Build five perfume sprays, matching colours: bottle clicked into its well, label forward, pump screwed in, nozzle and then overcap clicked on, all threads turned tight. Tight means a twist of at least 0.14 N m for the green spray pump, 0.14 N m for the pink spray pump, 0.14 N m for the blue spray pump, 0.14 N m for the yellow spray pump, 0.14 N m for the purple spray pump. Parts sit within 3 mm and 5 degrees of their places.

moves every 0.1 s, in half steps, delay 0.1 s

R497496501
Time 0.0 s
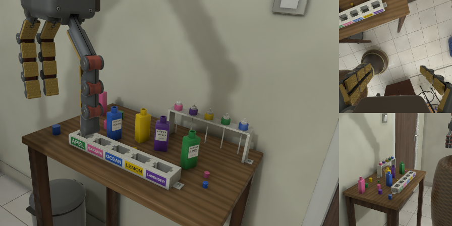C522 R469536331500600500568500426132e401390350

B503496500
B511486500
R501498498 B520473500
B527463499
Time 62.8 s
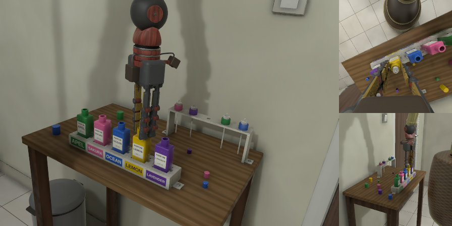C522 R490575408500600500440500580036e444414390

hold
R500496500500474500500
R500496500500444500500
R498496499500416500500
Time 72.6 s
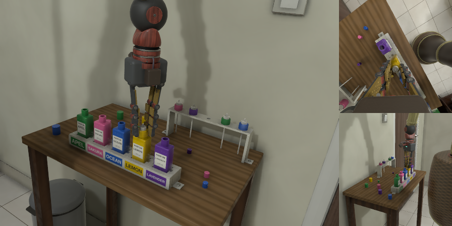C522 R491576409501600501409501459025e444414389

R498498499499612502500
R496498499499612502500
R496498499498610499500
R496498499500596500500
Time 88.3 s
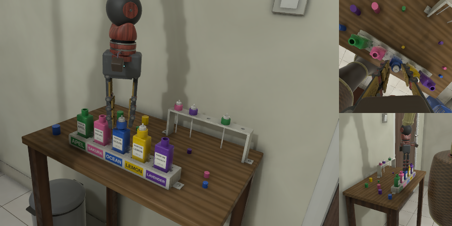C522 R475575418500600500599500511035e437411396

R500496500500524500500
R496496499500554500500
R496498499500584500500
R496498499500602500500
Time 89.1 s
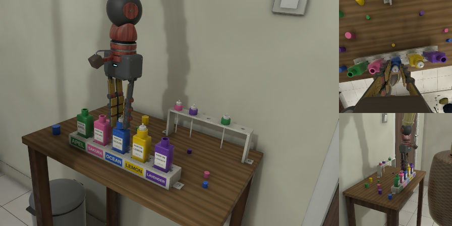C522 R476575418500600500571500430025e437411396

R498498499500612500500
R498498499500612500500
R499498497500612500500
R499498497500612500500
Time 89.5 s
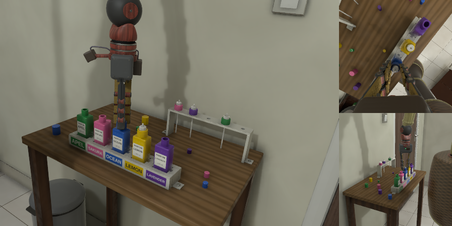C522 R476575418500600500498500400025e437412396

R499498497500614500500
R499498497500612500500
R497498497500612500500
R497498497500612500500
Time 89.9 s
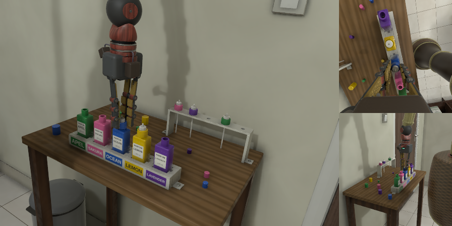C522 R476575418500600500426500432025e437412396

R497498497500612500500
R497498497500612500500
R497498497500614500500
R497498497500610500511
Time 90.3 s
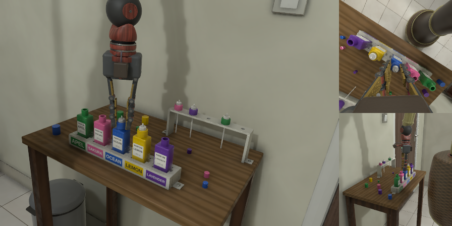C522 R476575418501600500400501507025e437412396

R497498497500594500500
R497498497500572500500
R497498497500542500500
hold
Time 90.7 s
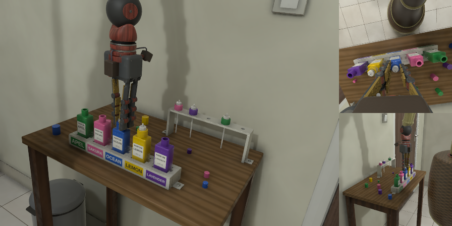C522 R476576418501600500426500568025e437412396

R499496497500502500500
hold
hold
R498498499
hold
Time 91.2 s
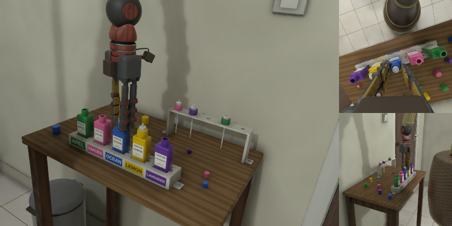C522 R476576418500600500431500573036e437412396

hold
R498496499500474500500
R498496499500444500500
R498496499500416500500
R498498499500398500500
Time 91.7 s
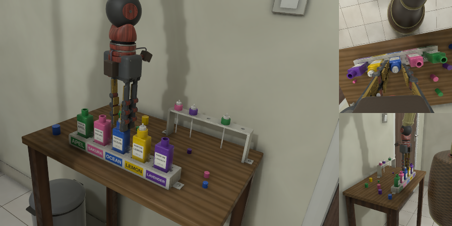C522 R475576418500600500419500558036e437412396

R499498497500390500500
R499498497500388500500
R499496497500388500500
R498496499500388500500
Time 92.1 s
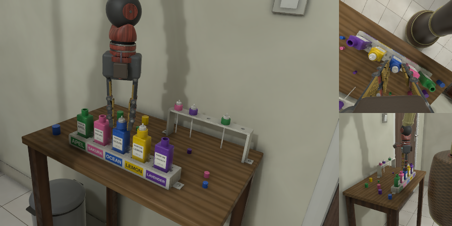C522 R475576418500600500401500486036e437412396

R498496499500388500500
R498498499500388500500
R499498497500388500500
R499498497500388500500
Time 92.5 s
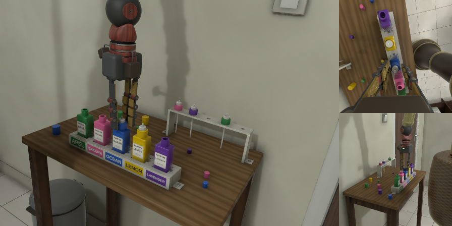C522 R475576418501600500442500419036e437412397

R499496497500388500500
R498496499500388500500
R498496499500388500500
R498496499500388500500
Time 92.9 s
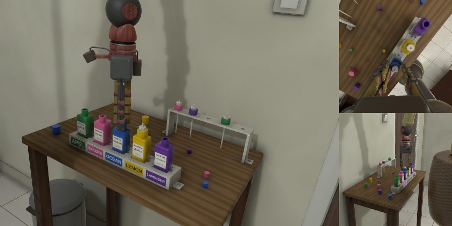C522 R475576418500600500519500402036e437412396

R498498499500388500500
R499498497500388500500
R499498497500386500500
R501496498500390500479
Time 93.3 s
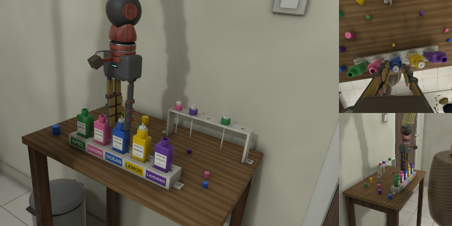C522 R475576418500600500584500446036e437412396

R498496499500406500500
R498496499500428500500
R498498499500458500500
R498498499500488500500
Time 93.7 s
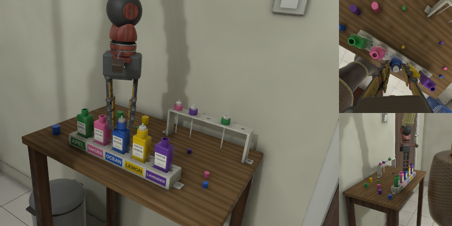C522 R475575418500600500599500510033e437412396

R496498499500524500500
R496498499500556500500
R496498499500584500500
R496498499500602500500
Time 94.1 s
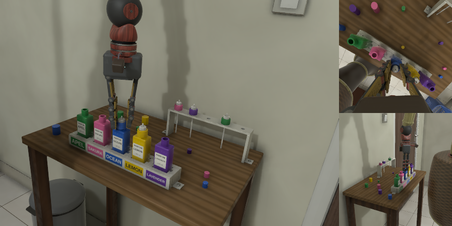C522 R476575418500600500600500499025e437412396

R496498499500610500500
R496498499500612500500
R496498499500612500500
R496498499500612500500
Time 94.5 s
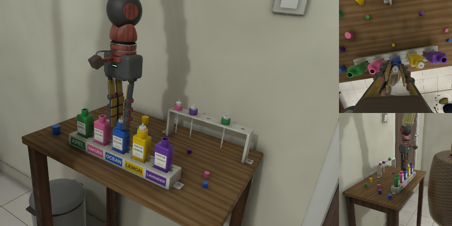C522 R476576418500600500571500430025e437412396

R498498499500614500500
R499498497500614500500
R499498497500612500500
R499498497500612500500
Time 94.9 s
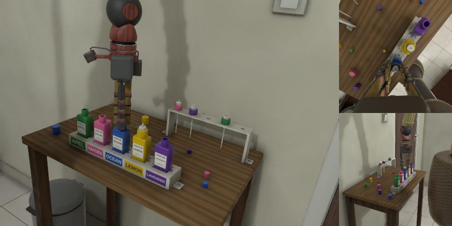C522 R476576418500600500498500400025e437412396

R499498497500612500500
R497498497500612500500
R497498497500612500500
R497498497500612500500
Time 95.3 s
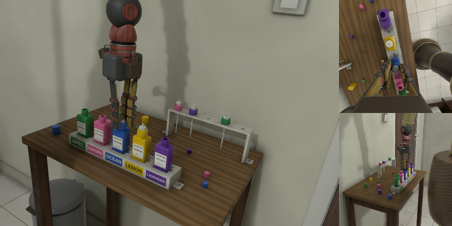C522 R476576418500600500426501432025e437412396

R497498497499612502500
R497498497499612502500
R497498497500614500500
R497498497500612500500
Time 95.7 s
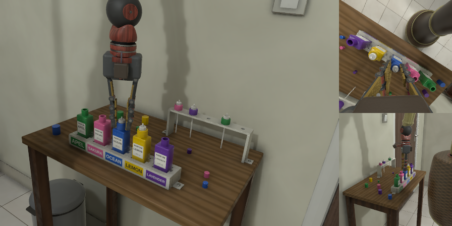C522 R476576418500600500400500506025e437412396

R498498495500596500500
R497498497500576500500
R497498497500544500500
R497498497499520502500
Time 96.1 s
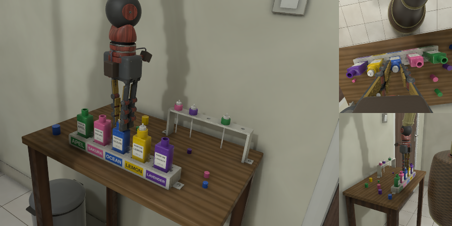C522 R476576418501600500425500566025e437412396

hold
hold
R497498497500500500514
hold
hold
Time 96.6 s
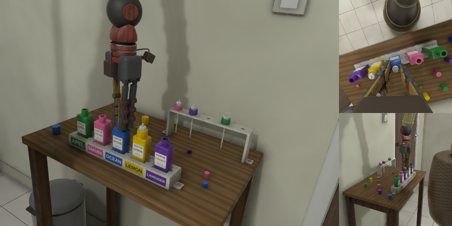C522 R476576418500600500431500572025e437412396

hold
hold
hold
R500494500
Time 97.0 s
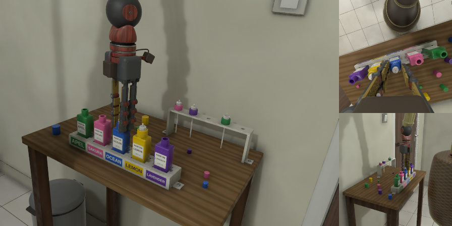C522 R475576418500600500431500572039e437412396

R498482499
R498468499
R503466503500494500500
R511472511500486500500
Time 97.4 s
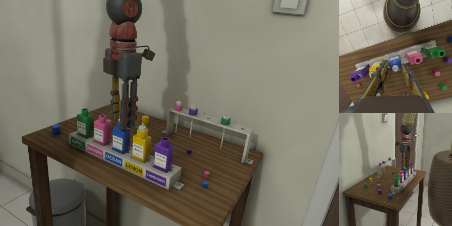C522 R476573418500600500431500572039e435410395

R528480533500462500500
R548482553500438500500
R564484573500416500500
R573484583500404500500
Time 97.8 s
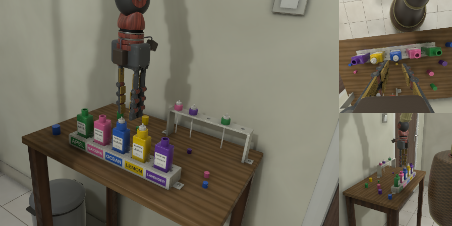C522 R481569424500600500415500552039e435410398

R576482586500400500500
R576480586501400498500
R576482586503398499500
R575486583503398499500
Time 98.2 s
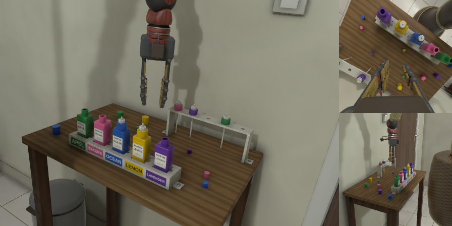C522 R497566442500600499401500485039e441416405

R572492580503404499500
R564500573503414499500
R544508552501438498500
R526514527501462498500
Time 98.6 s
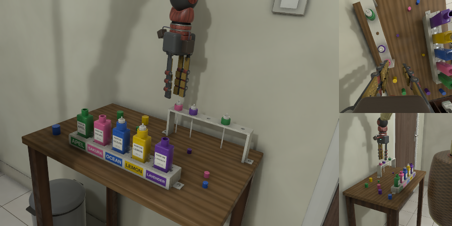C522 R513564459500600500434500425039e447427413

R509508510503482499500
hold
hold
hold
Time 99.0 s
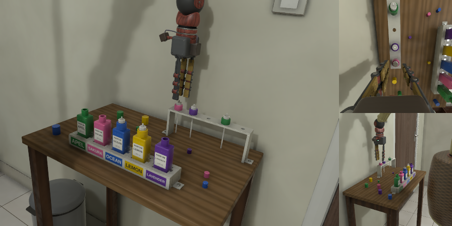C522 R516567464500600500448500414039e449431416

hold
hold
hold
R499498497
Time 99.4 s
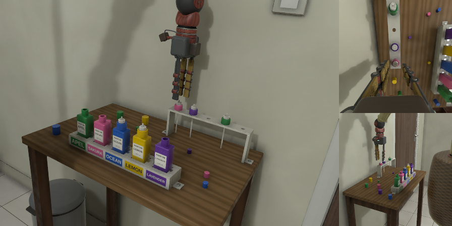C522 R516567463500600500448500415039e449431416

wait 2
R499496497
hold
R499506497
R499522497
R499538497
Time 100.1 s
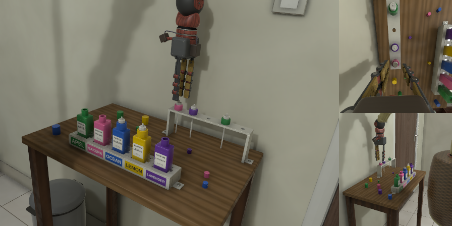C522 R516568463500600500448500415039e450432416

R500542500
R498532499500500500476
R498514499
R497502497
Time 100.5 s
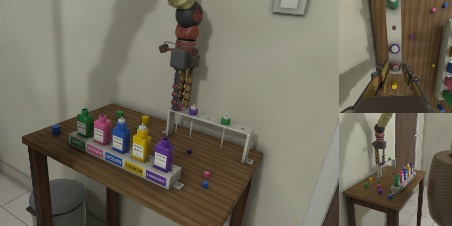C522 R517576463500600500448500415039e452438417

R497496497501500498500
hold
hold
hold
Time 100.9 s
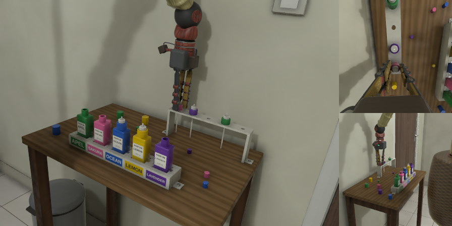C522 R516576463500600500448500415025e451438417

hold
hold
hold
hold
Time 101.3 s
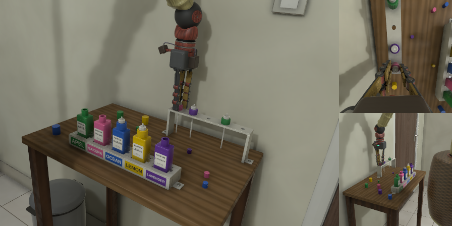C522 R516576463500600500448500415025e452438417

hold
R499496497
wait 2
R497476497
R497452497
R500414500
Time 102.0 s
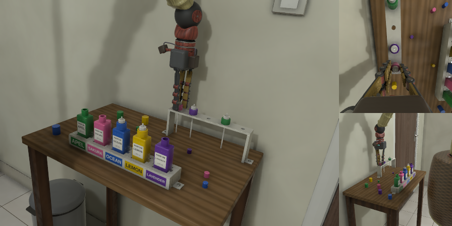C522 R516575463500600500448500415025e451437417

R498390499500498500500
R493374495499488502500
R485380490499470502500
R471412480499440502500
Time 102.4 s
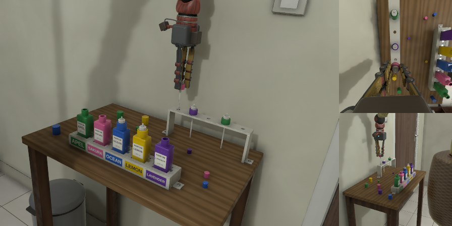C522 R516555463501600501451501413025e446424413

R458450470497410501500
R449480465497394501500
R449490465500392500500
R447498464500392500500
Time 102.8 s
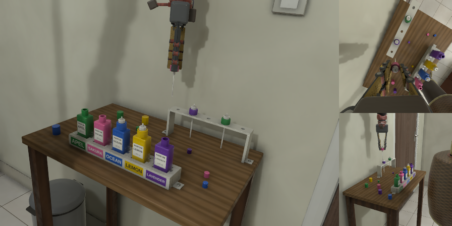C522 R508543458501600500506500400025e438412408

R447496464500392500500
R447496464499392502500
R449496465500392500500
R449498465498392499500
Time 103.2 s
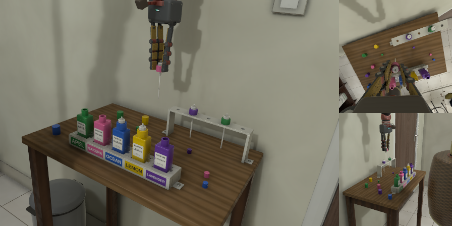C522 R498543451500600501574500433025e432405404

R449496465498392499500
R449496465499392502500
R449496465499392502500
R449496465500392500500
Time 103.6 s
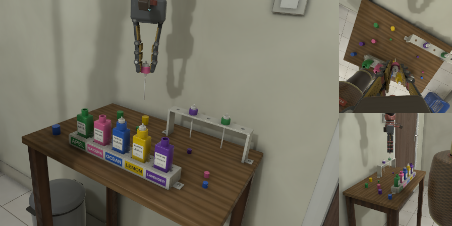C522 R487543444500600500600500505025e426400400

R449496465500392500500
R449496467500392500500
R449496467500392500500
R449496465500392500500
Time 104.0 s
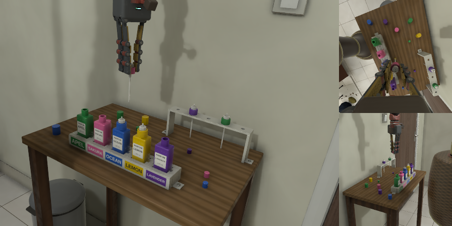C522 R476543437500600500568499574025e420395395

R449496465499392502500
R449502465499392502500
R453510466500398500500
R465518473500424500500
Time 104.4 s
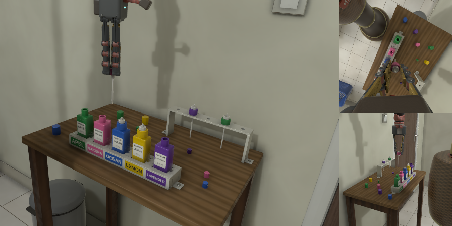C522 R466543431500600500496500600025e414392391

R479524483500454500500
R490518492499478502500
hold
R501496498500500500500
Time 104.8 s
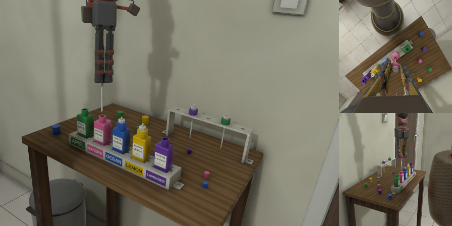C522 R461548427500600500458500591025e414393391

hold
hold
R497516497
R499542497
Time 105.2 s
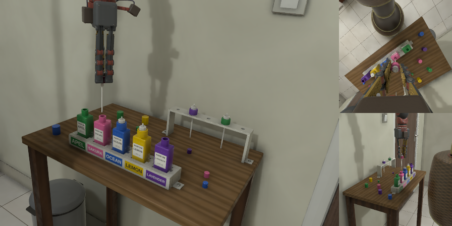C522 R461548427500600500458500591025e413393391

R499574497
R499592497501500498500
R499590497501504498500
R497572497501514498500
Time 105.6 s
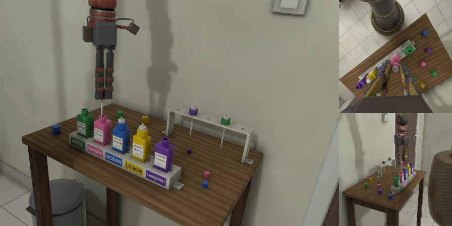C522 R461561427499600499458500591025e421401397

R497544497501548498500
R497524497501582498500
R501514498501602498500
R499516497500606500500
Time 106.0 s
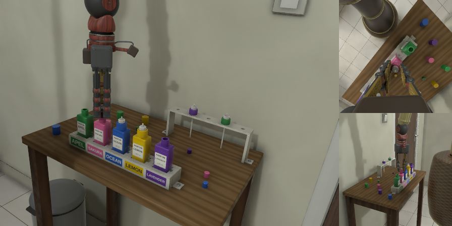C522 R461573427500600500489500599025e426408402

R500516496499610502500
R500512496501610503500
R497500497500610500500
R495498496500610500500
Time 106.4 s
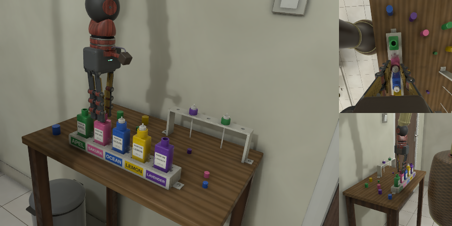C522 R461575427500600500562500578025e428410402

R497498497500612500500
R499498497500612500500
R499498497499610502500
R499496497499610502500
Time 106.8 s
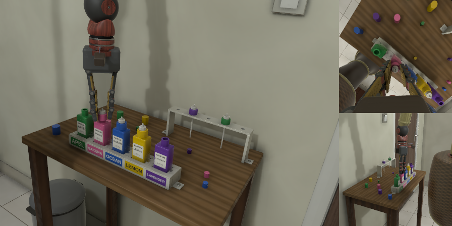C522 R461575427501600500600499510025e428410402

R500496496500612500500
R500496496500612500500
R500496496500610500500
R499496497500610500500
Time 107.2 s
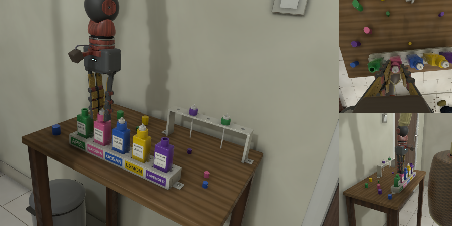C522 R461575427500600500576500435025e428410402

R497500497500610500500
R499498497500610500500
R499498497500612500500
R499498497500612500500
